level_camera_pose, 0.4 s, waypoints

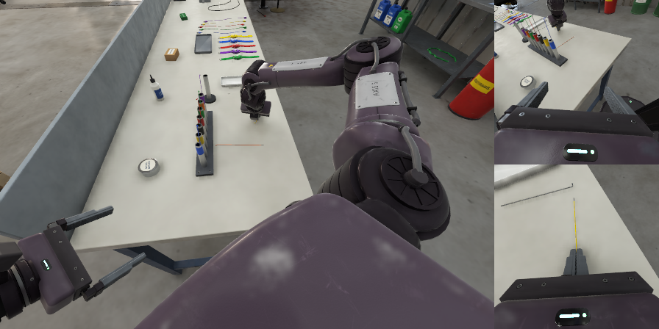R 48 536 668, 13 81 58, 98 0 -22, 1. L -247 383 110, 50 56 66, 68 23 -70, 110. Camera 551, 0 80 59, 100 0 0
R512634417513581558598500478001 L438596278550556566568523430110

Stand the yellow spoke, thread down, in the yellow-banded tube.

R508612405485585550587535466000
